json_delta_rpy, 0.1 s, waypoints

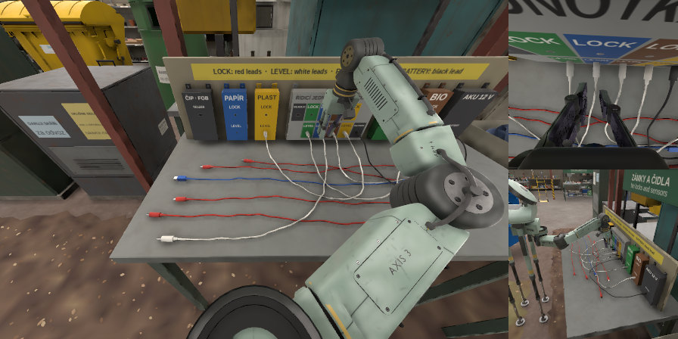R 791 -260 98, 21 1 -98, 5 -100 0, 21. Base. Head 0 42. Camera 239 0 408, 74 0 -67, 0 -100 0

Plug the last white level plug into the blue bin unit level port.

{"arm": {"position": {"x": -35.6, "y": 29.7, "z": 8.3}, "rotation": {"roll": 0.1, "pitch": 0.8, "yaw": 5.2}}, "base": {"forward": 0.0, "left": -0.4, "turn_left": 0.0}, "head": {"pan": 0.6, "tilt": -0.3}}
